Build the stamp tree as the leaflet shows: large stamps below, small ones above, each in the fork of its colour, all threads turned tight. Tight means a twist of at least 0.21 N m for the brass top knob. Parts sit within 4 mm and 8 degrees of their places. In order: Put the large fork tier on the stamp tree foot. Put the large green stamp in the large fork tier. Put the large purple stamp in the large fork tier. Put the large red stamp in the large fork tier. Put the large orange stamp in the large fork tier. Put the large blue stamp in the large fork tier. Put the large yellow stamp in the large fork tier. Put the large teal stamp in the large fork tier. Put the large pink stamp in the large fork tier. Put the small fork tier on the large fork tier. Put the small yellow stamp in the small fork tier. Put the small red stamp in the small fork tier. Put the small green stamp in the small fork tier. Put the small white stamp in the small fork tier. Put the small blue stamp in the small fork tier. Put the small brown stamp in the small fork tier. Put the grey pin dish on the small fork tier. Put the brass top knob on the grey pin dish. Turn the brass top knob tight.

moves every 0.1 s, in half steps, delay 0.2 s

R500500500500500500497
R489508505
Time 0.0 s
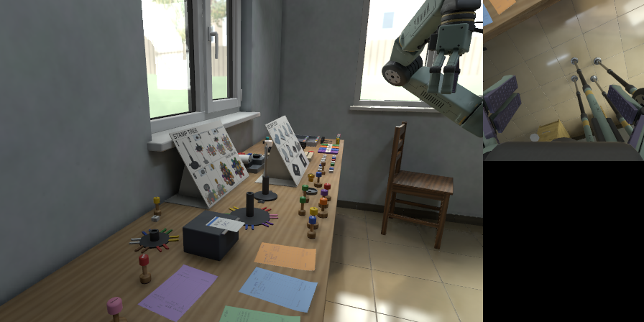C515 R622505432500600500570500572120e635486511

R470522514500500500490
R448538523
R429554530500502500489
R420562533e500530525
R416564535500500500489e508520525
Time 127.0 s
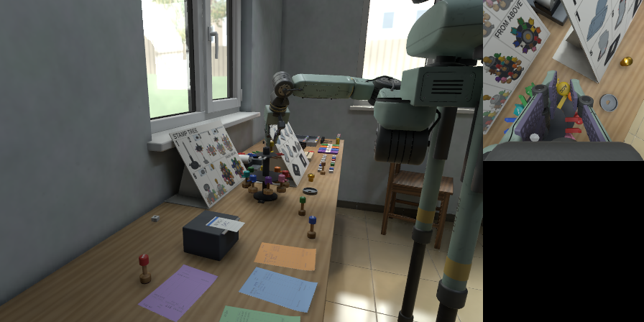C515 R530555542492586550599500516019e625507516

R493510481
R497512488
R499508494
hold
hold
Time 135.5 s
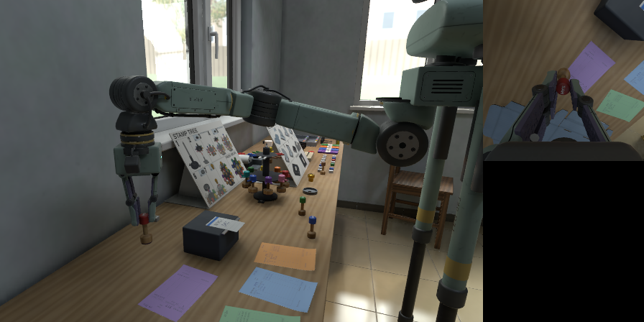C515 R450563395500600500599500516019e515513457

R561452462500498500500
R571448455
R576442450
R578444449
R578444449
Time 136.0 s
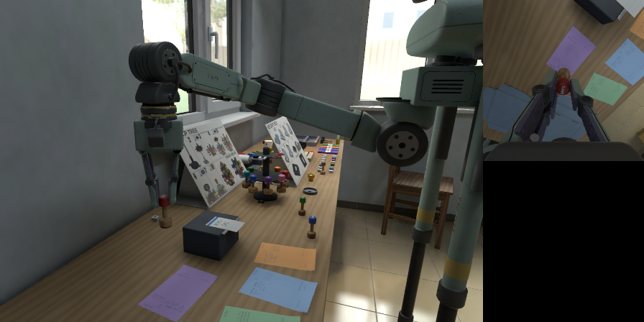C515 R466549384499600500599501517019e517505457

R578442448
R574446450
R559456463
R541470473500498498500
R521486486
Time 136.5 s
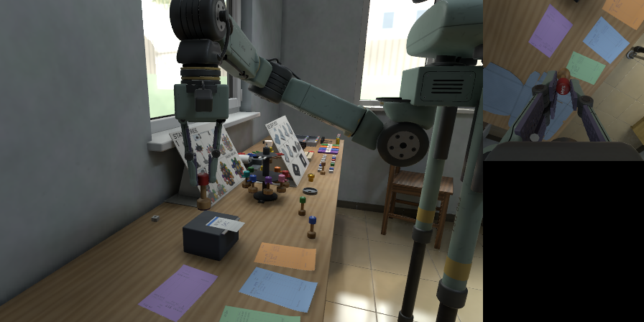C515 R487534371499600500599501517019e520496452

R505496497
hold
hold
hold
B500499500
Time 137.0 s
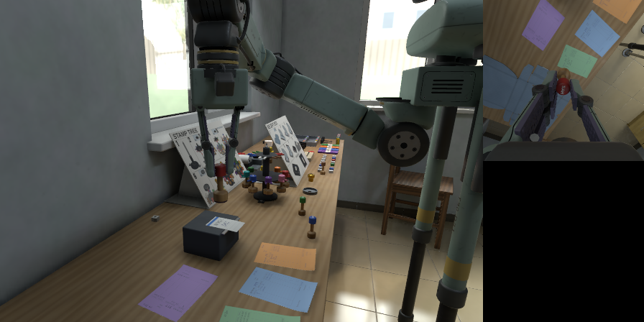C515 R491531369500600500598500517019e520495451

B500496500
B501494500
B501491500
B502489500
B502486500
B502484500
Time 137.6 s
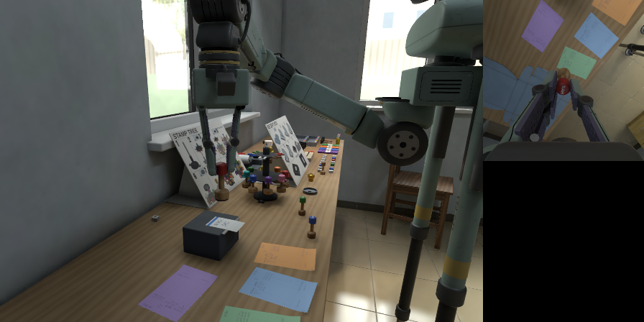C515 R492531373500600500598500517019e521495455

B502482500
B502480500
B503477500
B503475500
B504473500
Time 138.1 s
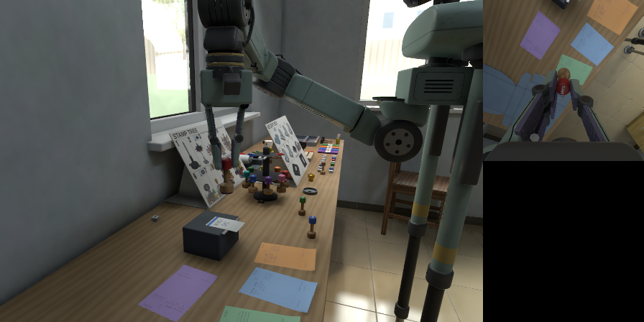C515 R493531381500600500598500517019e523495465

B504471500
B504469500
B504466500
B504465500
B504464500
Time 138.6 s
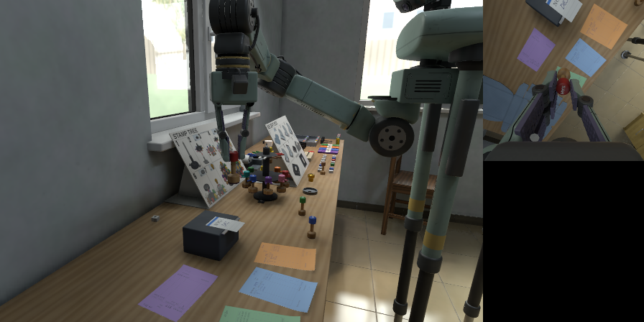C515 R497531397500600500598500517019e526495481

B505463500
B505461500
B505459500
B505458500
B505457500
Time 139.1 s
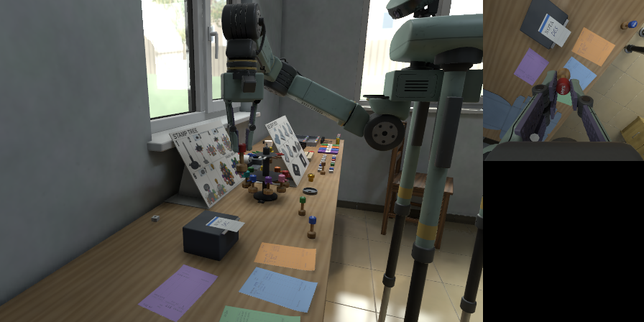C515 R501531417500600500598500517019e531495501

B506456500
B506455500
B506455500
B505455500
B505454500
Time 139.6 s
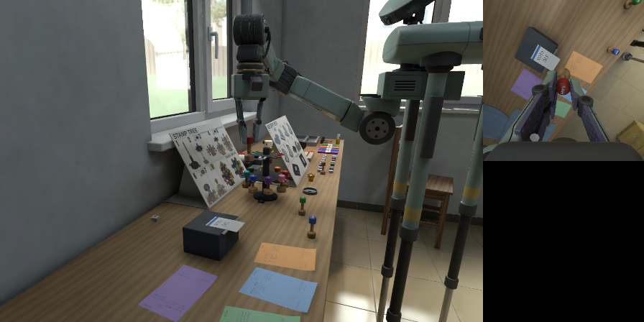C515 R506531441500600500598500517019e536495525

B506455500
B506454500
B506454500
B506454500
B506454500
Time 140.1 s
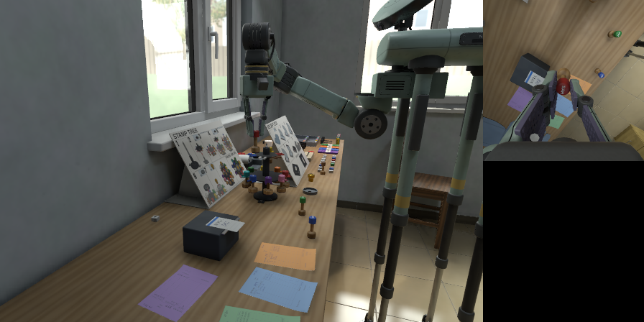C515 R511531465500600500598500517019e541495550

B505454500
B505455500
B505457500
B506459500
B506458500
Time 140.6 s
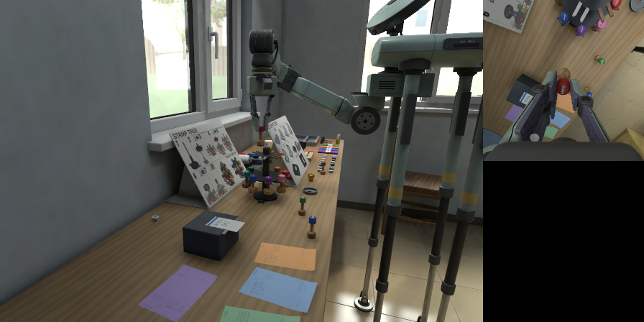C515 R517531490500600500598500517019e546495574

B505459500
B504461500
B505462500
B505463500
B504466500
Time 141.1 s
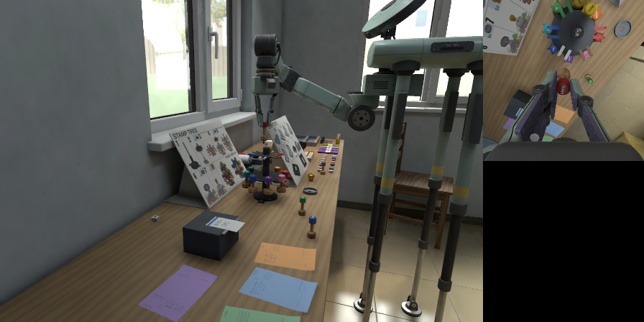C515 R521531511500600500598500517019e551495595

B504468500
B504469500
B504471500
B503472500
B503475500
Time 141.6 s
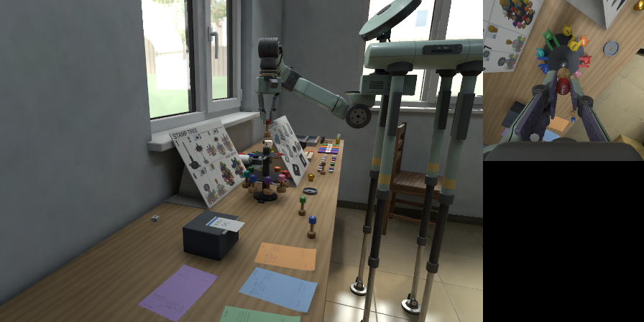C515 R525531529500600500598500517019e554495613

B503477500
B503479500
B502482500
B502484500
B502487500
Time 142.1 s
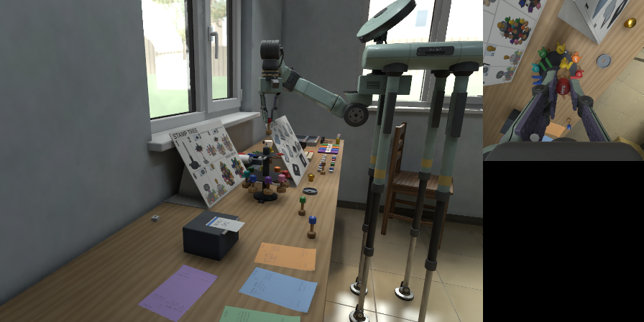C515 R528531542500600500598500517019e557495625

B501489500
B501491500
B501494500
B501497500
hold
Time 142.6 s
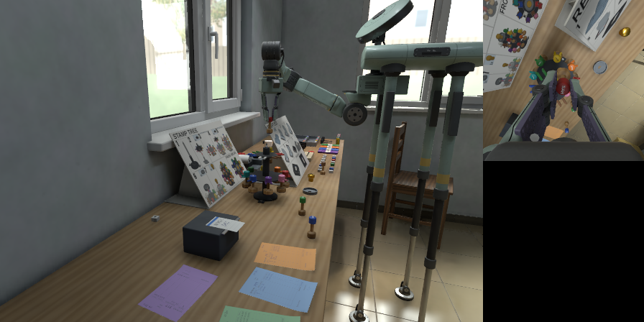C515 R529531548500600500598500517019e558495630

hold
hold
R512506489
R525514477
R540522463
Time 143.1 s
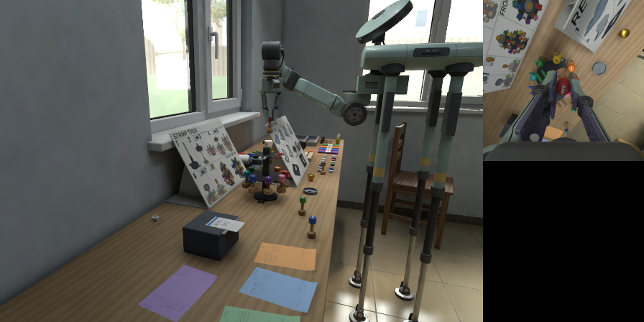C515 R531532547500600500599500517019e558495630

R552528452
R555532449
R556530451
R542522463
R529514474
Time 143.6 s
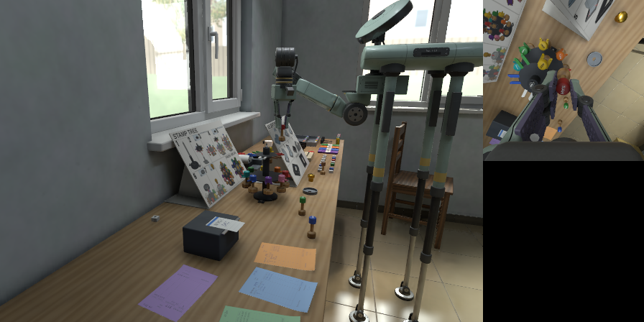C515 R543539536500600500598500517019e556496623

R514508488
R503502497
hold
hold
R492512494
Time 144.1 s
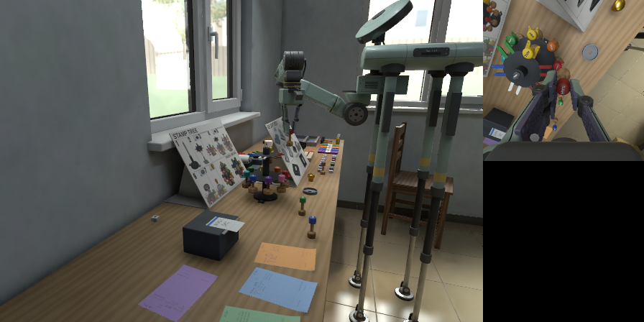C515 R547541532500600500598500517019e556496621

R484528487
R487544489
R492554494
R491552498
R485546500
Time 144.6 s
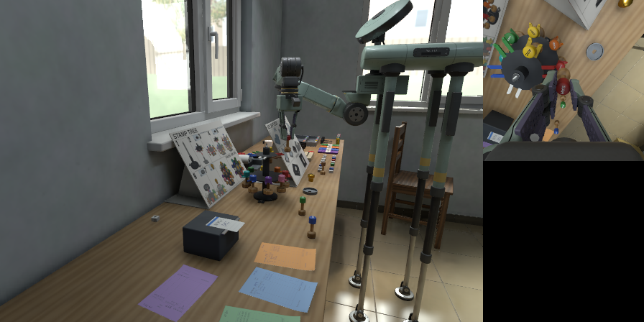C515 R545550530500600500598500517019e554500619

R481530499
R476520496
R474512496
R477510498
R481512497
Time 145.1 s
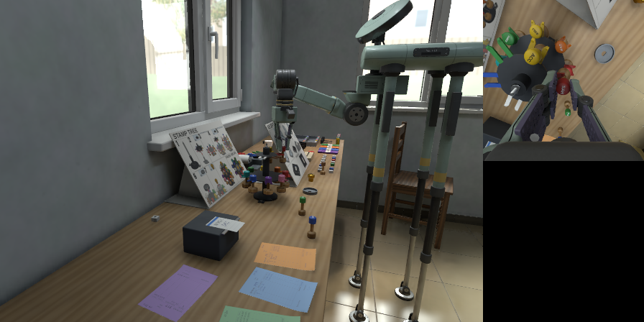C515 R538558529500600500598500517019e552505619

R489512497
R494508500
R498502500
hold
hold
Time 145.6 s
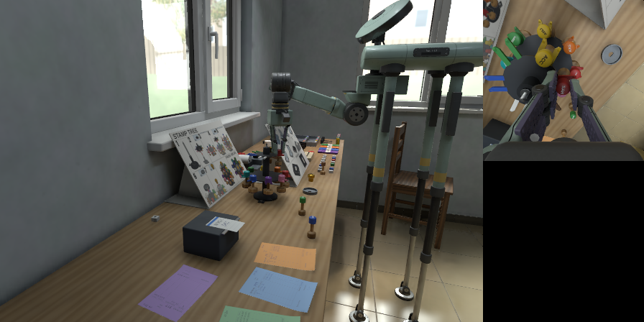C515 R536560529500600500598500517019e552506618

R500500500500500500511
hold
hold
hold
hold
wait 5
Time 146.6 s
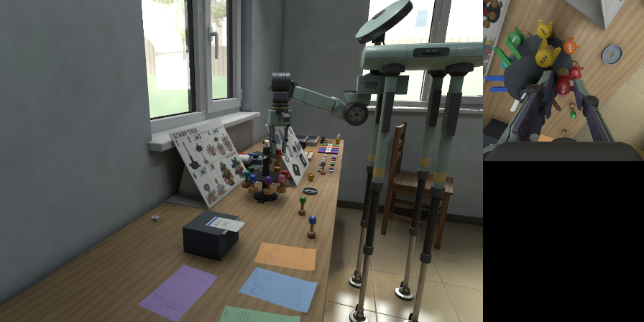C515 R536560529500600500598500517030e552506618

R502490500
R502470500
R501458496
R502458491
R506466482500500500503
R511478470
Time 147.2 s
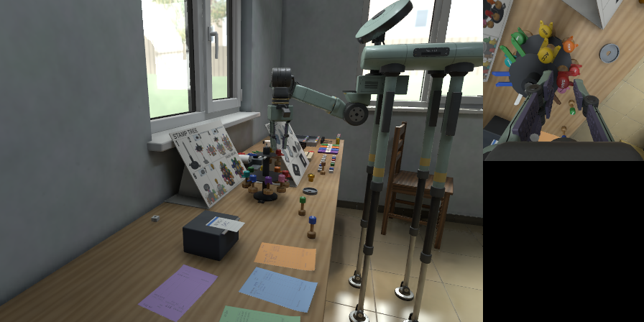C515 R536553528500600500598500517030e553503616

R515488459500500500503
R520496448
R521504443
R519512446
R516520451500500500504
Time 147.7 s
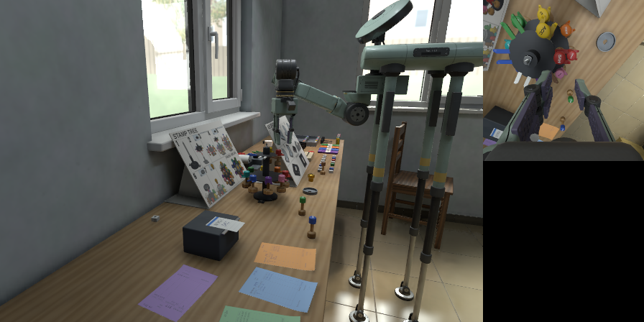C515 R541549518500600500598500517034e554501605

R517526452
R518534450498500500503
R518542450
R518552450500500500503
R520562448
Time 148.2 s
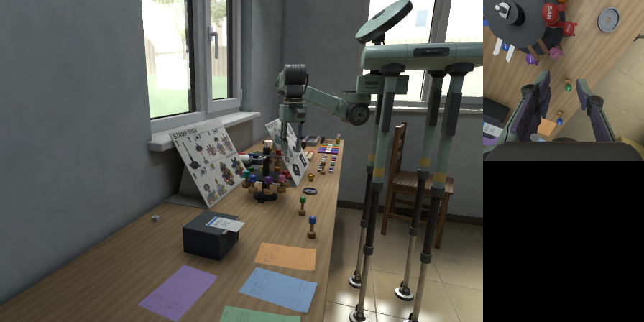C515 R545556504500600500598500517040e555505593

R519568446500500500503
R519572446
R517564454
R512546466
R509528479
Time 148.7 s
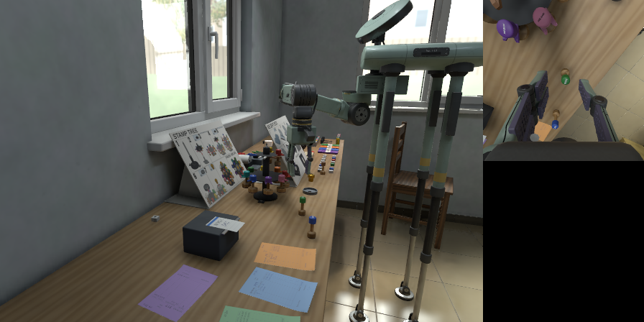C515 R551574490501600501598499517046e556515579

R504512491
hold
hold
hold
hold
R500514500500500500494
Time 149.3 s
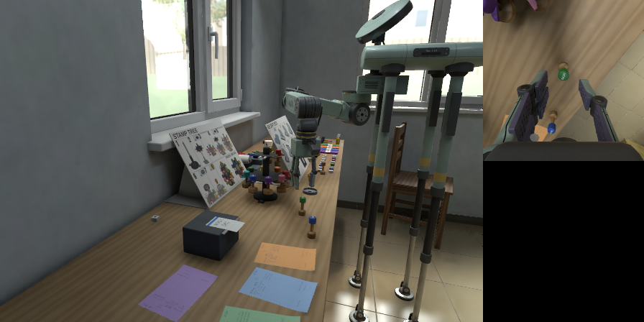C515 R552579486500600500598500517046e557517577

R500532500500500500489
R502544500
R501548498
R500542498
R500532500
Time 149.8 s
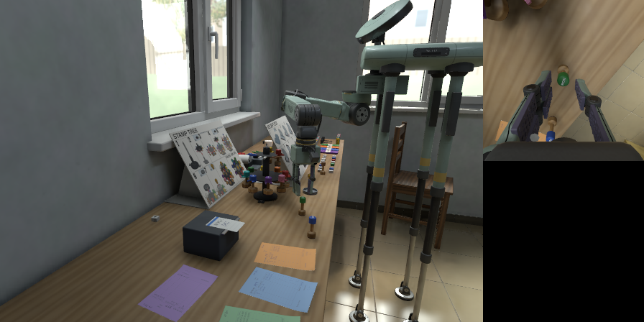C515 R553587486500600500598500517035e556521576

R500518500
hold
hold
R500500500498500500465
hold
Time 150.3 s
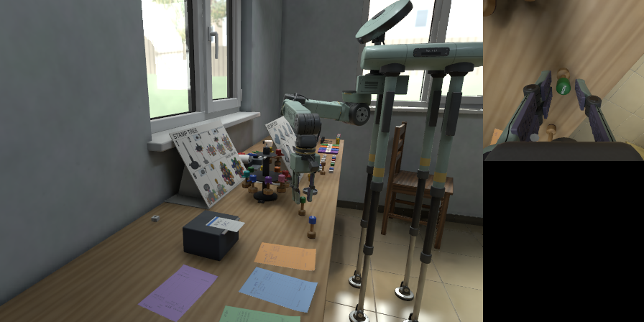C515 R552592486500600500598500517035e556523576

hold
hold
hold
hold
hold
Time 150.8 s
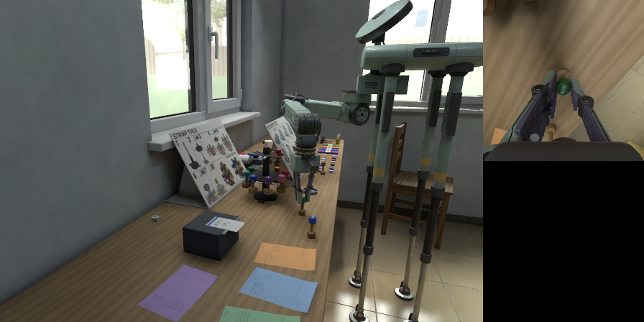C515 R552592486500600499598500517019e556523576

hold
R500496500
R500476500
R500454500
R500432502
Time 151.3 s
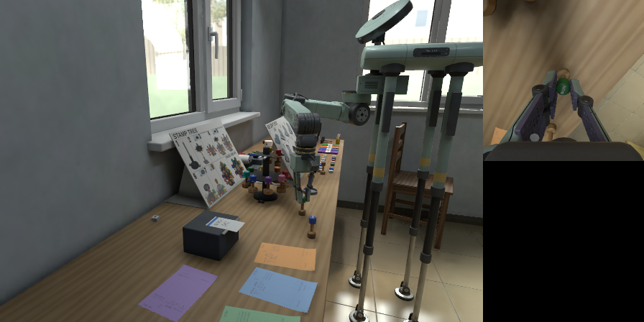C515 R552590486500600499598500517019e556522577

R499418502
R495418505
R494426510502500500500
R489434515
R486436520
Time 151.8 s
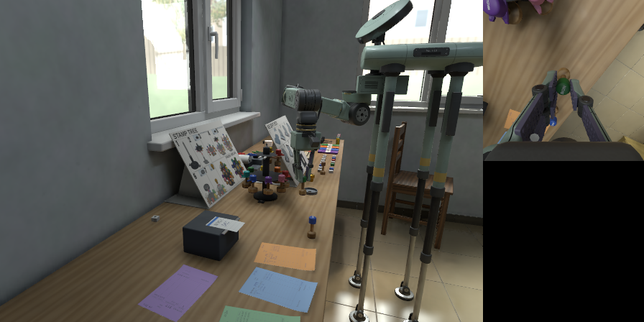C515 R551568488500600499598500517019e558512578

R480438528
R476440535
R469438541
R465440548
R467446548
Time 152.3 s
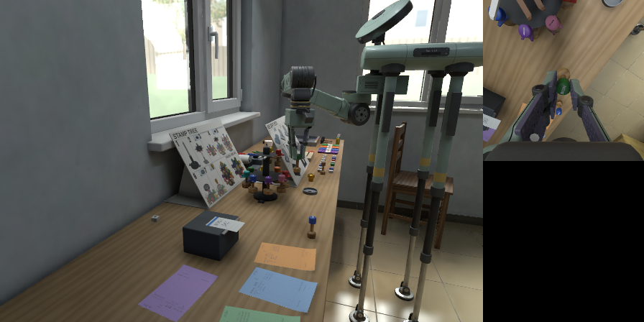C515 R545551496500600499598500517019e558504584

R467454548
R467458548
R467466550
R463472550
R462476553
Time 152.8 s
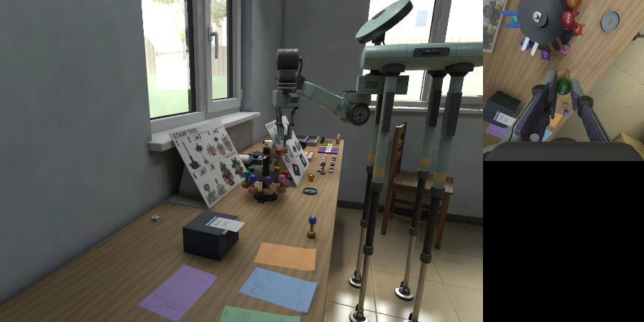C515 R536540508500600499598500517019e557499594

R462482553
R459486558
R455492561
R456498563
R456504563
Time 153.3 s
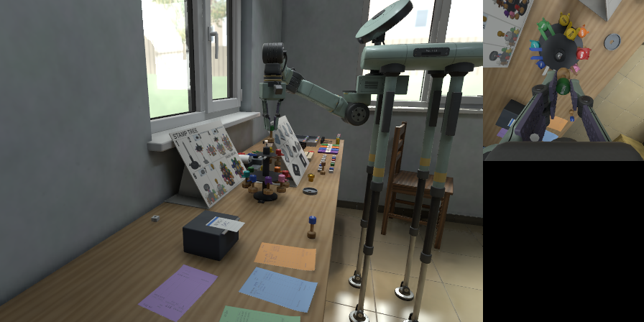C515 R525535524500600499598500517019e556497606

R455508561
R462512553
R466518546
R474524535
R480528528
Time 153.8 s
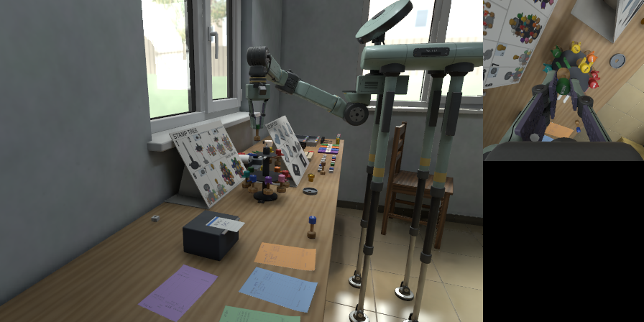C515 R514538539500600499598500517019e554499617

R488530517
R492530510
R497520505
hold
hold
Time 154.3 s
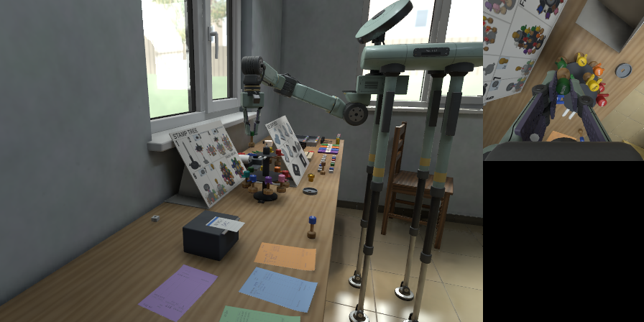C515 R511545543500600500598500517019e553503621

hold
R500518498
R503538495
R506546490
R507544488
R511532485
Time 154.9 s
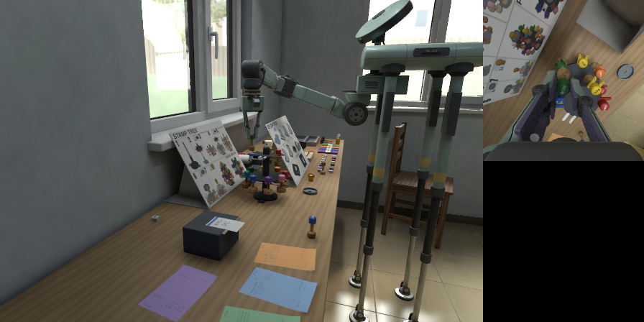C515 R511551542500600500598500517019e552506621

R516524482
R518514481
R518510481
R513510484
R508512490
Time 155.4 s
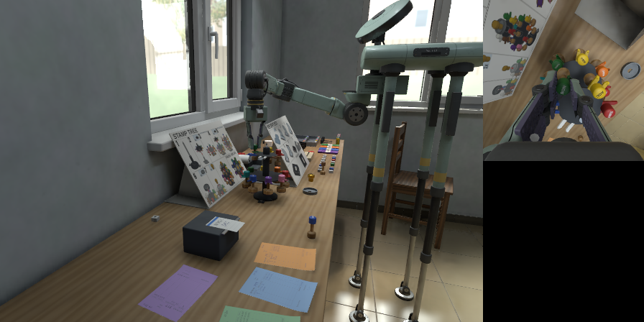C515 R515558538500600500598500517019e551508620

R503508495
hold
hold
R500500500500500500511
hold
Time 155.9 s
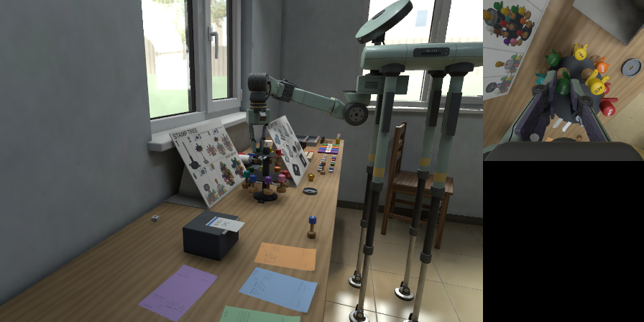C515 R516560536500600500598500517019e551509619

hold
hold
R500496500
R500478500
R500460502
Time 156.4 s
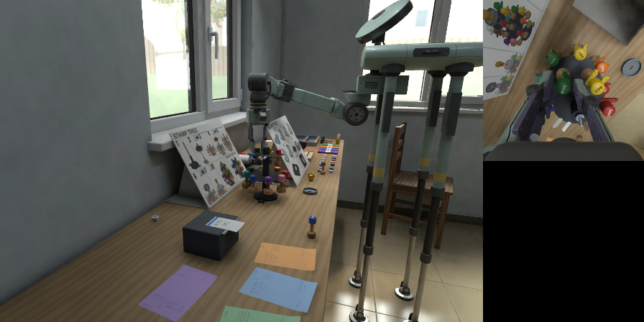C515 R516560536500600500598500517030e551509619

R500454508
R498456517
R498470533500498500500
R496480550
R496484573502496500500
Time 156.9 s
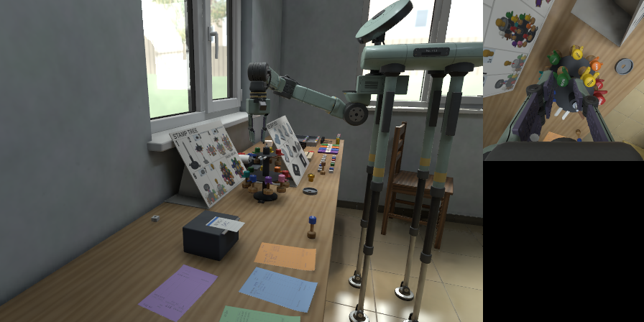C515 R516549540500600500598500518030e553504621

R494482592502496500503
R493484603502496500500
R492484607502494500500
R492484609502494500500
R493484605502496500500
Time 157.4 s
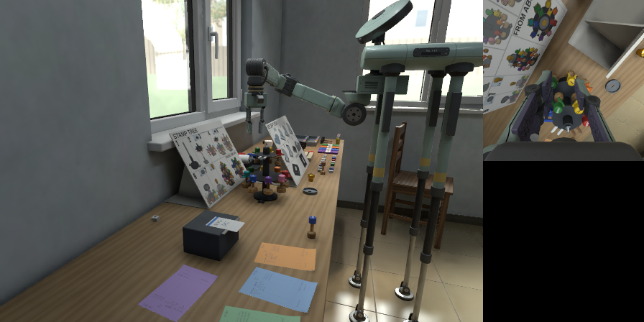C515 R514545564500600501598500522033e558502641

R496488598504496499500
R498490589504496499500
R503494584502496501500
R504496583502496501503
R509500584502496500500
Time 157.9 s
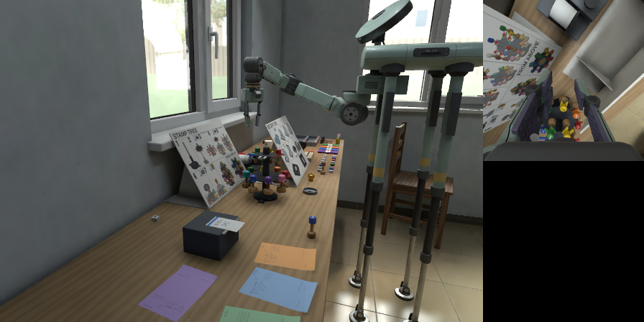C515 R513541593498600502596501526033e567502659

R513504583502496500500
R519508582502496500500
R521510583502496500500
R525514584502496500500
R530516587502496500500
